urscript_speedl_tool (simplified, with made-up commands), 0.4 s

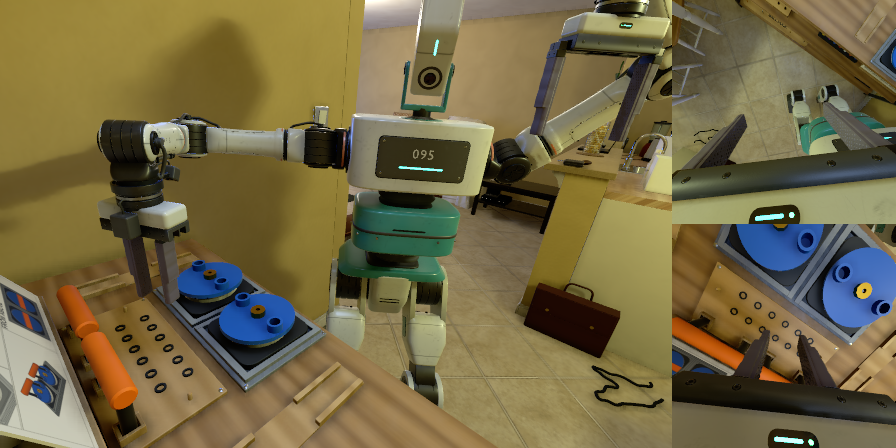R -293 338 472, 1 100 1, 97 -1 -26, 46. L 419 23 561, 0 100 0, -100 0 3, 128. Base. Camera 1272, 3 37 93, 100 -7 0

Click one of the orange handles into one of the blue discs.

right: speedl(in_tool([-0.201, 0.022, 0.001, -0.01, 0.02, -1.90]), a=5)
right: rq_move(163)
left: speedl(in_tool([0.000, 0.000, 0.000, 0.00, 0.00, 0.00]), a=5)
left: rq_move(0)
set_base([0.000, 0.000, 0.000])
